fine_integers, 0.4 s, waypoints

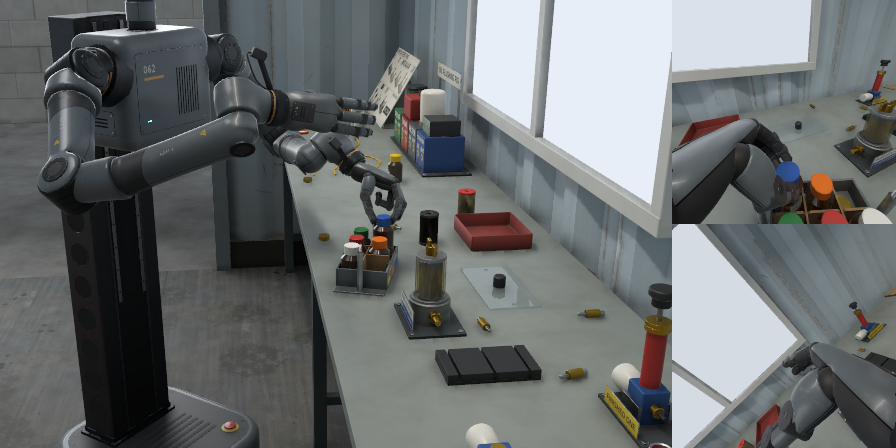R 614 -66 403, -8 97 -22, 100 7 -7, 96, tips 17 -13 122, 29 106 123, 6 107 125, -18 107 121. L 587 158 121, 36 -45 -82, -82 -57 -5, 25, tips 17 -23 124, 25 -66 125, 6 -64 124, -13 -42 57. Base. Camera 1398 -1333 692, -50 80 -33, 85 53 0
61447,-6573,40288,-13389,-13592,-9941,9600,1684,-1270,12194,2906,10595,12350,560,10699,12462,-1797,10678,12109,58665,15819,12122,24631,-13105,8041,2525,1671,-2328,12352,2521,-6568,12457,560,-6439,12447,-1348,-4209,5667,0,0,0

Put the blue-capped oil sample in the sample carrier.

61435,-6559,40293,-13389,-13594,-9942,9600,1682,-1267,12195,2905,10594,12350,560,10697,12462,-1797,10676,12109,58736,15977,9453,24630,-13055,8083,1052,1976,-5018,11586,2420,-5249,12048,560,-5082,11856,-1328,-4136,5715,0,0,-2
